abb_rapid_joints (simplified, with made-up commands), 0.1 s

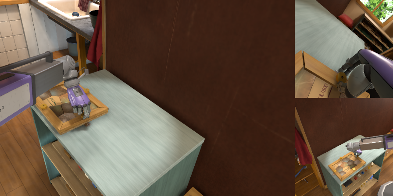R joints -53 76 183 -27 -101 134, 474 409 49, 1 0 -100, 17 -98 0, 19, tips 11 29 121, 24 62 122, 6 63 123, -8 28 64, -17 31 56. Torso joints 696. Base. Camera 274 -362 719, 46 67 -58, 86 -50 10
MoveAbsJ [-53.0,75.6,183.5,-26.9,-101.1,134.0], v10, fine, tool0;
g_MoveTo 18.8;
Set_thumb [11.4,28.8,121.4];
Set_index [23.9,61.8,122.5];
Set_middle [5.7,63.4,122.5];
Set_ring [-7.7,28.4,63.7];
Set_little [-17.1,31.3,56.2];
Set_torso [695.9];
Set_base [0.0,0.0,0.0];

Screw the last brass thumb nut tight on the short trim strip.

MoveAbsJ [-51.7,76.0,198.3,-22.5,-105.4,142.0], v600, fine, tool0;
g_MoveTo 4.2;
Set_thumb [19.6,58.9,107.9];
Set_index [21.2,48.7,118.3];
Set_middle [5.2,47.6,114.9];
Set_ring [-7.9,28.2,63.2];
Set_little [-16.5,31.1,57.6];
